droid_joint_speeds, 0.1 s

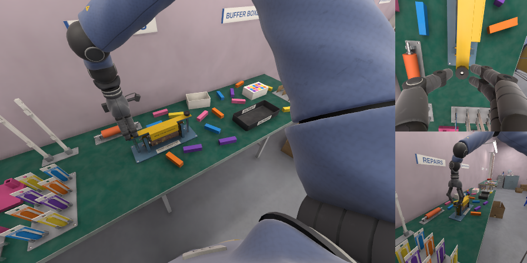R joints 128 8 -124 110 -51 26 0, 665 77 918, 0 1 -100, -99 -16 0, 37, tips 0 -30 176, 15 29 178, -15 29 178. Torso joints 553. Base. Camera 132 -32 1371, 66 -26 -71, -36 -93 0

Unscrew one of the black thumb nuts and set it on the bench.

[-0.18, 0.08, 0.23, -0.05, -0.33, -0.01, 1.81, 0.76, 0.000, 0.000, 0.000, 0.000, 0.000, 0.000, 0.000, 0.000, 0.000, -0.001, 0.000, 0.000, 0.00]
